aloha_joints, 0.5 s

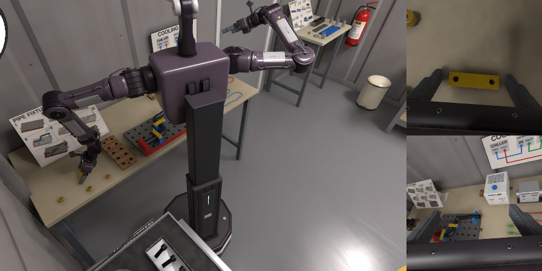R joints 87 125 -60 123 -50 50 -78, 375 -379 567, 62 61 -50, 51 -79 -33, 110. L joints 56 81 -127 95 -24 -45 8, 212 584 17, 4 57 -82, 100 -7 0, 100. Torso joints 934. Base. Camera -818 340 1126, 64 -31 -70, -42 -91 0
[0.985, 1.411, -2.214, 1.660, -0.425, -0.780, 0.131, 0.91, 1.512, 2.174, -1.040, 2.145, -0.872, 0.873, -1.362, 1.00, 0.934, 0.000, 0.000, 0.000]

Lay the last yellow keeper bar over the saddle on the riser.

[0.985, 1.412, -2.213, 1.659, -0.426, -0.779, 0.130, 0.64, 1.512, 2.175, -1.041, 2.146, -0.872, 0.874, -1.362, 1.00, 0.934, 0.000, 0.000, 0.000]
